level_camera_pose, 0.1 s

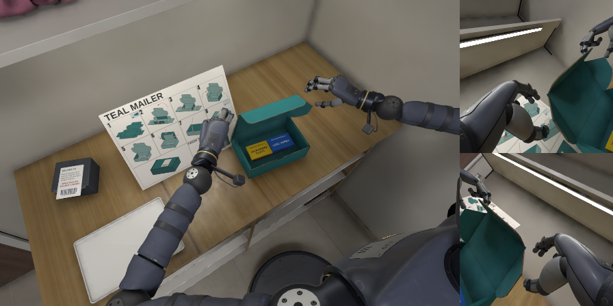R 275 657 601, -63 66 40, -59 -75 30, 55, tips 15 12 125, 24 82 125, 6 82 125, -10 40 66, -22 39 60. L -16 657 475, 17 66 73, -21 75 -63, 55, tips 15 -12 124, 24 -81 125, 6 -82 125, -10 -40 66, -21 -39 59. Base. Camera 870, -1 86 50, 100 1 0
R569664400437566540441425530055t500500500i500500500m500500500r500500500l500500500 L496664369517566573479575437055t500500500i500500500m500500500r500500500l500500500 B500500500

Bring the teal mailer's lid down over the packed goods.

R563663405437566540441425530055l500500499 L497663376517566573479575437055i501500500r500500499
